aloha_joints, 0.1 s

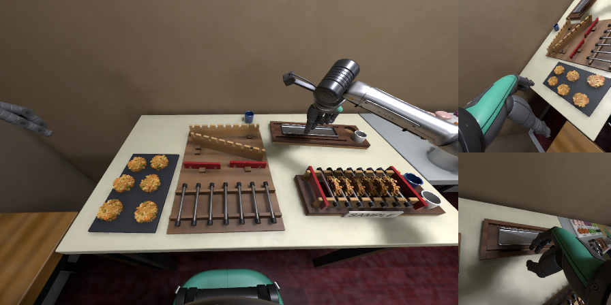R joints 75 58 -63 111 -137 98 -97, 543 -287 99, 1 -1 -100, 76 -65 1, 22, tips 15 28 124, 24 65 125, 6 65 125, -10 40 66, -21 39 59. L joints 70 123 -48 126 124 -60 -20, 346 394 220, 0 0 -100, -90 43 0, 96, tips 15 12 123, 21 -106 124, 4 -106 125, -13 -107 122, -28 -104 102. Torso joints 234. Base. Camera 143 -3 424, 67 -2 -74, -3 -100 0
[1.218, 2.155, -0.845, 2.195, 2.172, -1.041, -0.342, 1.00, 0.015, 0.012, 0.123, 0.021, -0.106, 0.124, 0.004, -0.106, 0.125, -0.013, -0.107, 0.122, -0.028, -0.104, 0.102, 1.304, 1.011, -1.095, 1.934, -2.394, 1.714, -1.694, 0.23, 0.015, 0.028, 0.124, 0.024, 0.065, 0.125, 0.006, 0.065, 0.125, -0.010, 0.040, 0.066, -0.021, 0.039, 0.059, 0.234, 0.000, 0.000, 0.000]

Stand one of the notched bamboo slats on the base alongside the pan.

[1.219, 2.155, -0.846, 2.194, 2.173, -1.041, -0.343, 1.00, 0.015, 0.012, 0.123, 0.021, -0.106, 0.124, 0.004, -0.106, 0.125, -0.013, -0.107, 0.122, -0.028, -0.104, 0.102, 1.331, 0.890, -1.123, 1.953, -2.405, 1.777, -1.672, 0.25, 0.016, 0.027, 0.124, 0.023, 0.067, 0.126, 0.006, 0.067, 0.126, -0.010, 0.039, 0.066, -0.021, 0.039, 0.059, 0.234, 0.000, 0.000, 0.000]
